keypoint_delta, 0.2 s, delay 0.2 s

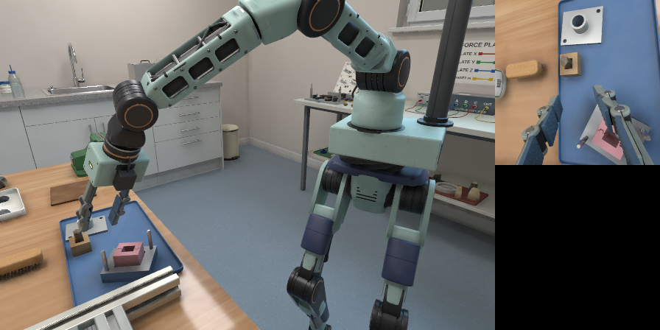R -320 333 564, -46 87 17, 67 21 71, 50. Camera 447, -1 36 93, 100 2 0

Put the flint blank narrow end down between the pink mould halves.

R498519518477477480446476502
